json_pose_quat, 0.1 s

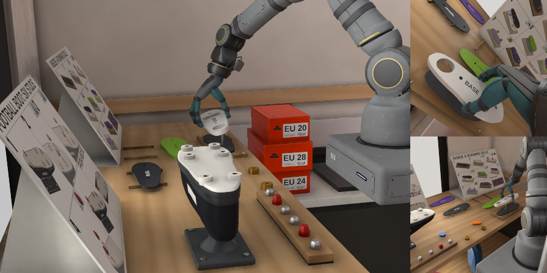R 408 -306 79, -26 3 -97, 96 -3 -26, 64, tips 13 1 105, 17 75 106, 3 78 105. Base. Camera 667 1180 396, -15 -96 -23, -99 16 -3
{"arm": {"position": [0.408, -0.306, 0.079], "rotation": [0.103, -0.714, -0.687, 0.083], "gripper": 0.064, "thumb": [0.013, 0.001, 0.105], "index": [0.017, 0.075, 0.106], "middle": [0.003, 0.078, 0.105]}, "base": [0.000, 0.000, 0.000]}

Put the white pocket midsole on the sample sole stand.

{"arm": {"position": [0.398, -0.311, 0.084], "rotation": [0.049, -0.711, -0.701, 0.009], "gripper": 0.049, "thumb": [0.014, 0.023, 0.104], "index": [0.017, 0.060, 0.105], "middle": [0.003, 0.071, 0.105]}}
